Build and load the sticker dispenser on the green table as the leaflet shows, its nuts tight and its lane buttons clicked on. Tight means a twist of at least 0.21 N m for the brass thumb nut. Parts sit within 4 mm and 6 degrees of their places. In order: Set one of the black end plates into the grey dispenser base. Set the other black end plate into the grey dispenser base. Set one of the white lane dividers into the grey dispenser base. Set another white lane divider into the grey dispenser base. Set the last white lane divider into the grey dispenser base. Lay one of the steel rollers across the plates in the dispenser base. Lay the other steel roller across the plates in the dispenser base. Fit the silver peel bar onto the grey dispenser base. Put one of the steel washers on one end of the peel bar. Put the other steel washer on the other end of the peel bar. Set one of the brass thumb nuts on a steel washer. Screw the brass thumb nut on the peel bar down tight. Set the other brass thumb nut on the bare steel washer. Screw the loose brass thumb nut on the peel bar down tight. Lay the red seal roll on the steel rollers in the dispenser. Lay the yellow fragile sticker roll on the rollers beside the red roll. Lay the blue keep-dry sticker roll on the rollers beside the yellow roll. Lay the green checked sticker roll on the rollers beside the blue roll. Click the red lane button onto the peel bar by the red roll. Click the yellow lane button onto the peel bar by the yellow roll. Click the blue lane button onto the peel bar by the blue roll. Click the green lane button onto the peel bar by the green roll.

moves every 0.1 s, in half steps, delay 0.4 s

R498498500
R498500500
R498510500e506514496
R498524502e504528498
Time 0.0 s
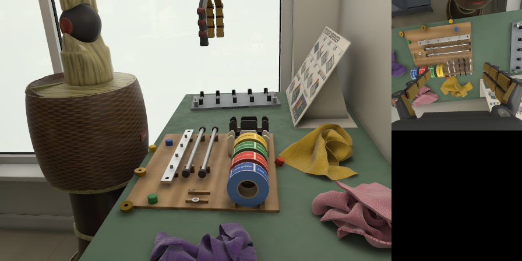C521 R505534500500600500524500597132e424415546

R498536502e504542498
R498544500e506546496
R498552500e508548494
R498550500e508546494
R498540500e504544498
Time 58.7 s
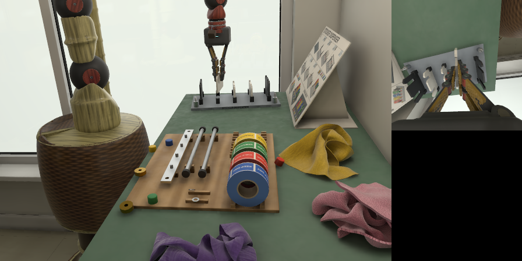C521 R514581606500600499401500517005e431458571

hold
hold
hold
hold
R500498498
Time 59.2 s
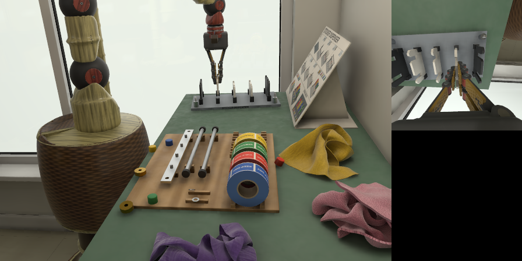C521 R513587616500600501400500505005e434460575

hold
hold
hold
hold
hold
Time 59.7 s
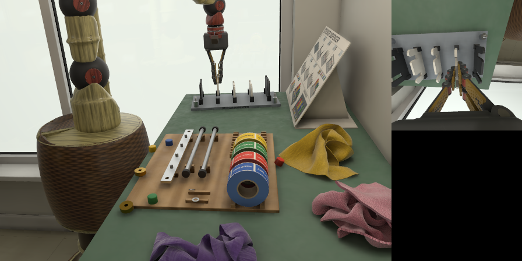C521 R513587616500600501400500505005e434460575

R498496498
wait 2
R494504498
R492514498
R494522498
R496524498
R498524498
R498524498
R496512498
Re514498509
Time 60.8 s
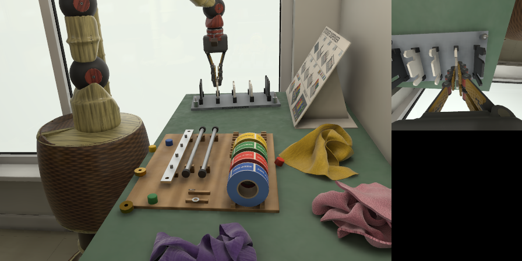C521 R513590615500600501400500505005e435461575

R498498500
hold
R498498500500500500518
hold
hold
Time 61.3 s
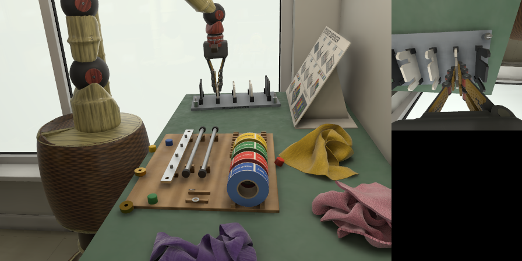C521 R512595615500600501400500505005e437462576

hold
R498496498
hold
R498494498
R498482498
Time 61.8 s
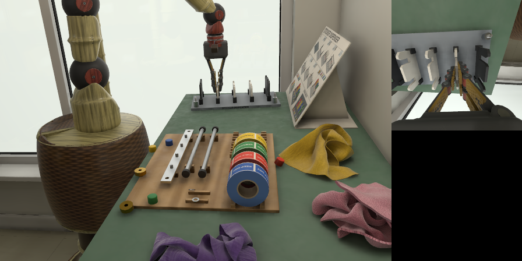C521 R513595615500600501400500505012e438462577

R498466498
R498442496
R495428486
R492440460500502500500
R490468431
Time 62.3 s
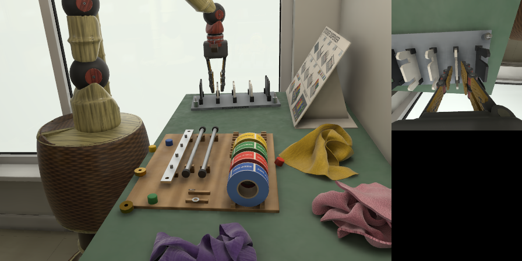C521 R513593615500600501400500505024e436461576

R489492405
R488500391500502500500
R486504385498504500500
R484504385
R484504385498502500500
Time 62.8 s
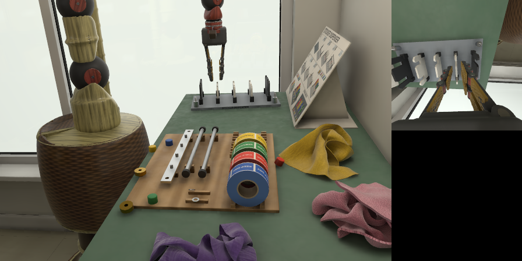C521 R511581605500600501400500506024e428457569

R486504385498502500500
R486504383498504500500
R484506383
R486506383
R486506385496502500500
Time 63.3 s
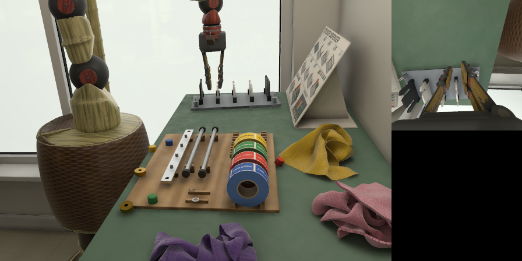C521 R509582579500600501400500508024e422456562

R486506385496504500500
R484504385
R486504383498502500500
R486504383498502500500
R486506383496504500500
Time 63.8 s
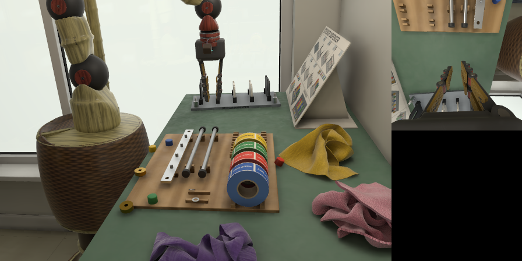C521 R505585546500600501401500510024e420456556

R486506383
R486504383496502500500
R488504383498502500500
R488504383498504500500
R488506385
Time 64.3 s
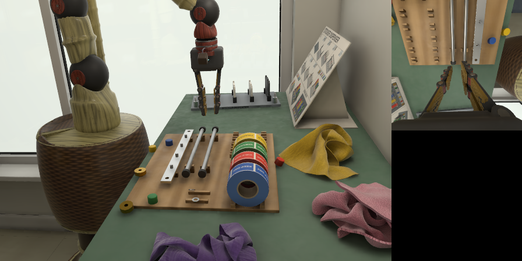C521 R502586519500600501401500513024e423456551

R487514399496502500500
R490524419
R495530452
R497530480
R498518496
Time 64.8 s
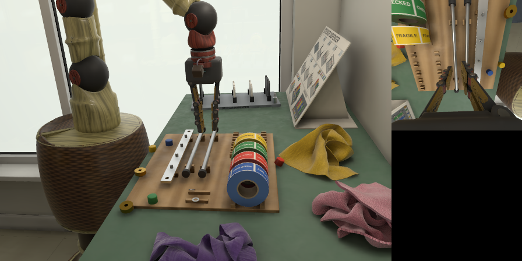C521 R499588487500600501401500515024e430460537

hold
hold
hold
hold
hold
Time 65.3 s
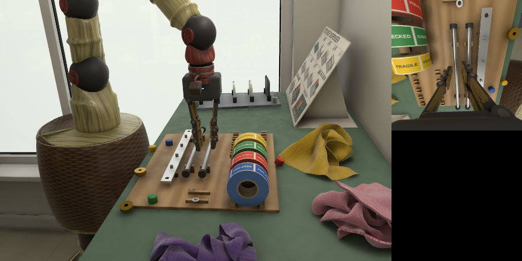C521 R498595478500600500401500516024e434462532

R500498504
hold
hold
hold
hold
hold
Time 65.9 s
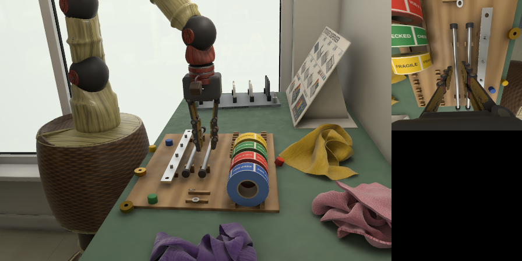C521 R498595478500600500401500516024e434462533

hold
R502510502
R502522502500502500500
R502532502
R500528500
R500516502
hold
R498496502
hold
